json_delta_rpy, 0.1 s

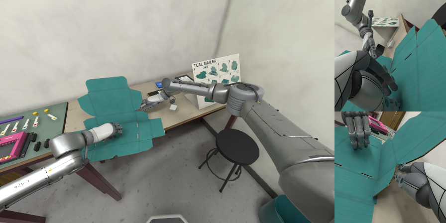R 687 76 886, -11 20 -97, 9 98 19, 38, tips 30 104 102, 27 150 111, 4 166 109, -19 156 105. L 538 249 885, 52 -6 -85, -47 81 -34, 13, tips 16 -35 134, 25 -64 135, 7 -64 135, -11 -64 131. Base. Camera 138 -4 1422, 73 -3 -69, -5 -100 0

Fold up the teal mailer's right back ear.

{"right": {"position": {"x": -6.4, "y": -1.6, "z": 3.5}, "rotation": {"roll": -1.6, "pitch": 0.3, "yaw": 4.0}, "grip": 0.37, "index": {"index_x": 1.3, "index_y": 0.6, "index_z": -1.3}}, "left": {"grip": 0.21, "thumb": {"thumb_x": 1.0, "thumb_y": -0.9, "thumb_z": 0.1}}}
